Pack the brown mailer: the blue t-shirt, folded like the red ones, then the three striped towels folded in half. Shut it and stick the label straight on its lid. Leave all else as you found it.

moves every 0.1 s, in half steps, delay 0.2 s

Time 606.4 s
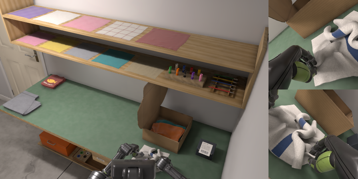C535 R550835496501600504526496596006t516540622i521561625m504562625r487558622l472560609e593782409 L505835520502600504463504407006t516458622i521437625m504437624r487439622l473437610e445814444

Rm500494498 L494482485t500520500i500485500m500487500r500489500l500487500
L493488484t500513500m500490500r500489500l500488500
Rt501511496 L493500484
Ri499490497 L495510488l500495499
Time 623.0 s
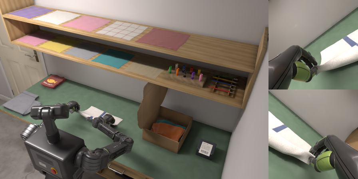C535 R449818585515594530538467586002t516543622i521560625m504559625r487554622l472556609e490780496 L378818622515594530457534416000t516456622i521439625m504442625r487446622l472444609e321808527

R478522453487500507500 L477524451486500508500
R477520455487500507500 L478520453487500507500
R480518457488500505500 L479518456490500506500
R484512466491500504500e499504497 L484514463490500506500
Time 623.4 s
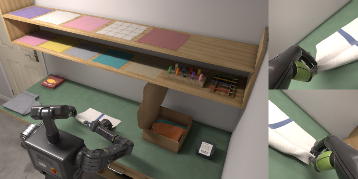C535 R444824575510597521539477589002t516542622i521559625m504559625r487554622l472556609e490784493 L373824612511597521456524413000t516456622i521439625m504442625r487446622l472444609e315808522

R489508475494500503500 L489508475493500505500
R494504485496500503500 L493502487496500503500
hold
L500498496
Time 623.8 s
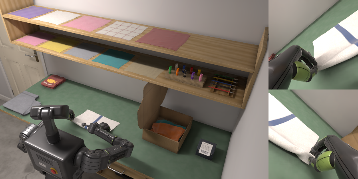C535 R441826570508598516540482590002t516542622i521559625m504559625r487554622l472556609e490785493 L370826606508598516455518412000t516456622i521440625m504442625r487446622l472444609e312808519

hold
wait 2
R502494497497500501500 L501494498497500501500
R502490497 L499490497496500503500
R502482497494500503500 L498482499494500503500
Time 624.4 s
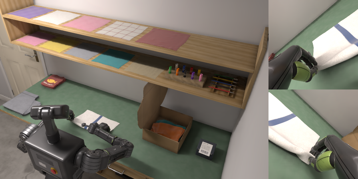C535 R441826570508598516540483590002t516542622i521559625m504559625r487554622l472556609e491785493 L370827606508598516455517412000t516456622i521440625m504442625r487446622l472444609e312808519

R503476495491500504500 L498474499491500504500
R503470495488500505500 L498470499490500506500
R505466496487500507500 L497466498487502507500
R506468494487500507500 L497468498487502507500
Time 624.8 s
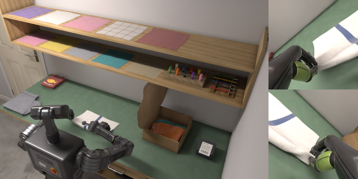C535 R441823569505599510540489591002t516542622i521559625m504559625r487554622l472556609e491783494 L369823606505599510455511411000t516456622i521440625m504442625r487446622l472444609e313805524

R506474494490500506500 L498472499490500506500t501488495
R505480496493502505500 L499480497493500505500
R502488497m500495498 L499486497m501504498
R500492496497500501500
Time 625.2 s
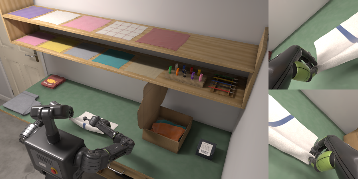C535 R442817568501600502540498591002t516542622i521559625m504559625r487554622l472556609e492780495 L368817606501600501455502411000t516456622i521440625m504442625r487446622l472444609e313801530

R500496496 L499496497500500500500
hold
hold
L501496498
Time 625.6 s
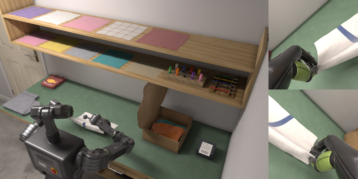C535 R442816568500600500541500591002t516542622i521559625m504559625r487554622l472556609e491780496 L368816606500600500454500411000t517457622i521440625m505442625r487446622l472444609e313801531

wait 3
R500500496 L498500495499500502500
R498504492499500502500 L498504492
R496510486496500503500 L495510488496500503500
R494516485494500503500 L494514485495500502500
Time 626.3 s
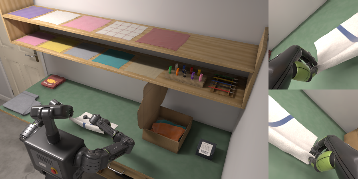C535 R442816568499600500541501591002t516542622i521559625m504559625r487554622l472556609e491780495 L368817605499600500454499411000t517457622i521440625m505442624r487446622l472444609e313801530

R497524489495500502500e498504499 L497522489495500502500e507510492
R500528496496500503500 L500526496496500503500
R503528502499500502500 L503530502
R504530505 L506528506502500501500
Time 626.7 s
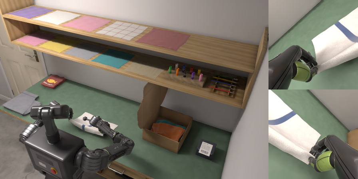C535 R441821566498600496541505591002t516542622i521559625m504559625r487554622l472556609e491781495 L367822603498600496455495411000t517457622i521440625m505443624r487446622l472444609e314803529

R505528507504500497500 L507528508504500497500
R507526508506500497500 L507526508505500498500
R508522511505500498500 L506524510505500498500
R509520509504500497500 L506518510505500498500
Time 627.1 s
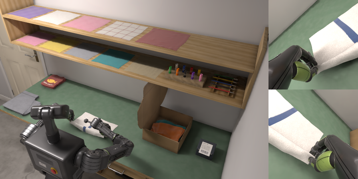C535 R442828568499600498540503591002t516542622i521559625m504559625r487554622l472556609e490784493 L368829606499600498454497411000t517457622i521440625m505443624r487446622l472444609e315805527

R505514507 L506512506
R503508504503500499500t501512495 L505506503
Rt500507498i499493498m500498499r500503500l500503500 L503500502501500498500t500494498i500508498m500501500r500497500l500498501
R504500497t499496501i500500499m500502500r500508500l500507500 Lt499505501i500501499m499496500r500493500l500493501
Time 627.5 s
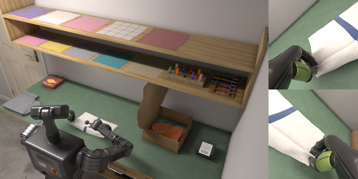C535 R443832570500600500540500591002t516542622i521559625m504559625r487554622l472556609e489785493 L369832608499600500454499411000t517457622i521440625m505443624r487446622l472444609e316806527

Rt499488502i500504500m500505500r500511500l500508500 Lt498513502i500496500m499494501r500492500l499491500
Rt499487502i500505500m500505500l500507500 Lt498514502i500495500m500494500r500492500l501494499
Rt499488502l500505500 Lt499512502l500495499
Rt499492501 Lt500505501
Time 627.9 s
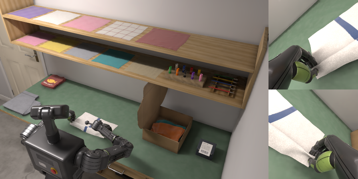C535 R443832570500600500541500591015t516533624i521563625m504563625r487563622l472563609e490786493 L369832608500600500454500411014t515467624i521437625m504437625r487438622l472436609e316806526

Rt499498500 Lt500501500
Rt500496500i500505500m500505500r500506500l500507500 Lt500505500i500495500m500494500r500494500l500494500
R499496497t500496500i500506500m500506500 Lt500506500i500494500r500493500l500493500
Lt500505500
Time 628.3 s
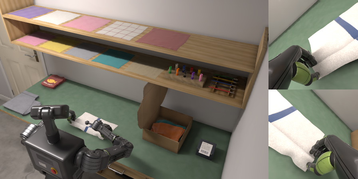C535 R443832570500600500541500591024t515527625i521566625m504566625r487566622l472567609e490786493 L369832608500600500454500411022t515472624i521435625m504435625r487435622l472432609e316806526

Rt500498500r500502500 Lm500498500
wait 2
Rt500495500i500505500m500505500r500506500l500506500 Lt500506500i500495500m500494500r500495500l500495500
Rt500493500i500507500m500507500r500507500l500507500 Lt500507500i500493500m500493500r500494500l501494500
Ri500506500
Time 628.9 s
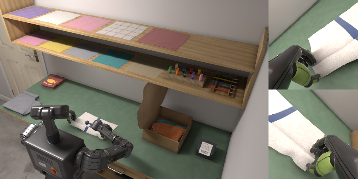C535 R443832570500600500541500591033t515523625i521571625m504571625r487571622l472573609e490786493 L369832608500600500454500411032t515477624i521429625m504429625r487429622l472426609e316806526

Lr500497500l500498500
hold
hold
Rr500501500l500501500 Lt500501500i500499500m500499500r500499500l500499500
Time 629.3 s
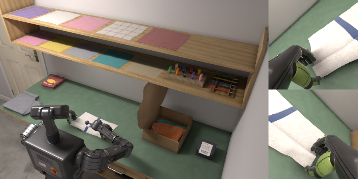C535 R443832570500600500541500591046t515516625i521577625m504578625r487578622l472580609e490786493 L369832608500600500454500411046t515484624i521422625m504423625r487422622l472421609e316806526

R501490498 L499488497
R501480498503500499500t500497500i500503500m500503500r500503500l500503500 L499476497503500499500t500504500i500497500m500497500r500497500l500496500
R501462498 L501458498
R501448498503500499500t500496500i500504500m500504500r500504500l500504500e508476511 L504444497503500499500t501504500i500496500m500496500r500496500l500496500
R502438501504502497500e506470515 L504432500505504498500
R501432503506506497500i500502500e499472518 L510426503506508497500
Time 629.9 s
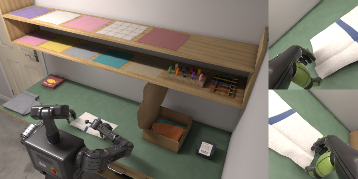C535 R443826570500600501541499591051t515514625i521580625m503580625r487581622l472582609e491783494 L369826608501600501454501411052t514487624i521420625m504420625r487419622l472417609e316804529

R492428507505510498500e488472525 L524426506505512498500t500501500
R484432512505514498500e475472532 L539432508505516498500
R479438518505514498500 L548440508505518498500
R479448518504512497500 L550452509504516500500
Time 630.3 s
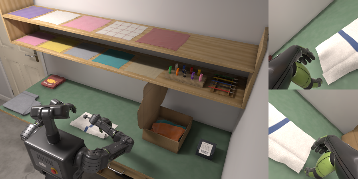C535 R442812572502600505546494589055t515512625i521582625m503582625r487583622l472585609e489777499 L373811610502600506448506415056t515489624i521418625m504418625r487417622l472415609e318799536

R483464511503508499500 L540466506503510499500
R490476506503506499500 L526478503501506498500
R495488502 L513488498
hold
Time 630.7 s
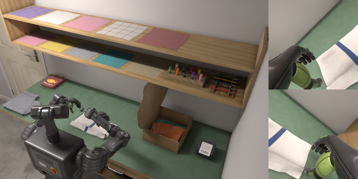C535 R438803576503600508552492585055t515512625i521582625m503582625r487583622l472585609e483773504 L382802612503600507441508420056t515489624i521418625m504418625r487417622l472415609e323796542

hold
hold
R500506496 L500504496503500499500t500499500i500501500
R497514494503498499500t500501500i500499500r500498500l501498500 L499512490503498499500r500502500l500502500
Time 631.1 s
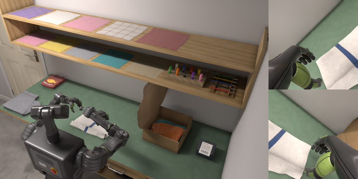C535 R437802576504600508553491584055t515512625i521582625m503582625r487583622l472585609e483773504 L383802612504600507440508420056t515489624i521418625m504418625r487417622l472415609e323796542

R493526492504498497500t501506500i500497500m501499500 L496526482504496497500t500493500i500503500m500501500
R490538490506498497500t500503500i500496500m501496500r500496500l500496500 L495538476505496496500t500496500i500504500m500504500r500504500l500503500
R486548488507498495500t501506500m500498500 L493550471506496494500t500494500m500502500l500502500
R484554487507498495500t500502500i500497500m500496500r500496500l500496500e493526492 L492556468507496495500t500498500i500504500m500504500r500504500l500504500
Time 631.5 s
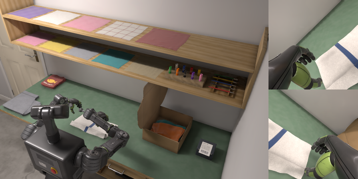C535 R436806575505599510552489585051t515515625i521580625m504582625r487581622l473583609e482776503 L382806610505599510441511420052t515486624i521419625m504418625r487419622l472417609e321800537

R483558486507496495500t500504500m500499500l500498500e491526491 L493558467507496495500t500496500i500502500m500501500
R484558487507496495500t500509498i500495499m500497499r500496500l500497500e491528488 L493558467507496495500t500491499i500505500m500503500r500504500l500504500
R484558487509498496500t500502500i500499500m500499500e488530489 L493558467508494493500t500499500i500501500m499500500
R484558487509498496500t500507499i500495500m500497500r500497500l500497500e487530490 L493558467508494493500t500494499i500504500m500503500r500503500l500503500
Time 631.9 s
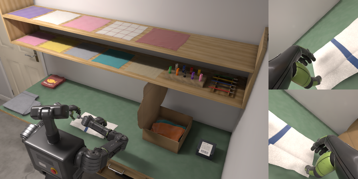C535 R433818573509598515550482585044t515518625i521577625m504578625r487577622l472579609e481782501 L381819604509598515444518419044t515481624i521423625m504422625r487423622l472421609e316807524

R484552487506498497500t500498500i500501500m500501500 L494554469506496494500t500502500i500502500m500504500
R487544490506498497500t500506499i500497500m500499500r500498500l500498500 L494544474505496496500r500502500l500502500
R490532492504498497500t500497500m500496500 L496530482t499500500m500499500
R496518495503498499500t500504500i500497500m500498500r500496500l500496500 L498518487503498499500t500493499i500504499m500500499
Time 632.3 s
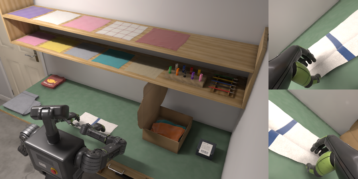C535 R429831571511597521548476585037t515523624i521574625m504576625r487574622l472576609e478788498 L380831598513597520448524418036t515477624i521427625m504425625r487426622l472424609e314813511

Rt501510498i500494499m500497499 Lt500498500i500502500m500501500r500505500l500505500
R502502497t500500501i500499500m499500500r500496500l500496500 L502502497t501494499i500504499m500503500
R502502497t500504500i500497500m500497500r500497500l500497500 Lt500503501i500500501m500503501r500501500l500501500
Rt500505499i500495499m500496500r500497500l500497500 L499500497499500502500t500499500m500499500r500502500l501502500
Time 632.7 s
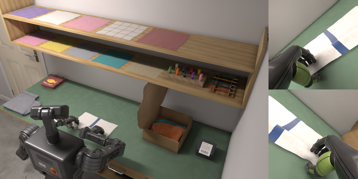C535 R428834571512597523547474585028t516529623i521570625m504574625r487570622l472572609e477789498 L379835596514597522449526418031t515474624i521430625m504426624r487429622l472427609e314814508

R500502496497500501500t501513496i500491498m500494499 Lt500494499i500503500m500500501
R501502494t501510497r500497500l500497500 L500500496497500501500t501489498i500506499m500501500r500503500l500503500
R499500493497500501500t501510497i499492499m500495499 L500500496497500501500t501485496i499509497m500504499
R499500493496500503500t500507498i499494499m500495499r500497500l500497500 Lt501490497i499507498m500504499r500503500l500503500
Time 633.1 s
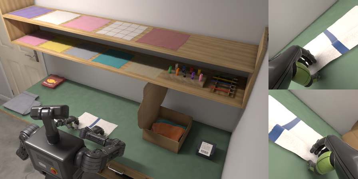C535 R428834571512597522547475585016t516537621i521566624m504570624r487567622l472569609e477789498 L379835596513597522449525418026t515471623i521432625m504428625r487432622l473430609e314813508

Rm500495499 L500498496499500502500t501489497i500507498m500505499r500503500l500503500
R500502496497500501500t500504499i500496499m500495499r500497500l500497500 L500498496496500503500
R498502495497500501500t500504499i500495499m500495500r500497500 L500498496t500495499i500504500m500503500r500502500l500502500
Rl500498500 Lt500496499i500504500m500503500r500503500l500503500
